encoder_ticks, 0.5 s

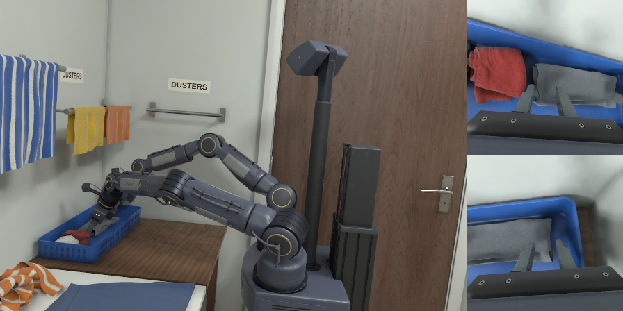R joints 4 57 -15 52 2 38 -16, 742 -328 45, 50 3 -86, 0 -100 -3, 38. L joints -16 81 31 33 -56 48 45, 741 -116 44, 50 -27 -82, 0 -95 31, 38. Torso joints 420. Base. Camera 131 1373 552, 8 -99 -13, -99 -9 8
2097,2692,1879,2643,2076,2484,1870,38,1864,2971,2397,2425,1408,2593,2564,38,420,0,0,2048

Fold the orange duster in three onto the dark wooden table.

2080,2623,1871,2710,2068,2497,1873,38,1865,2893,2382,2526,1408,2605,2614,38,420,0,0,2048
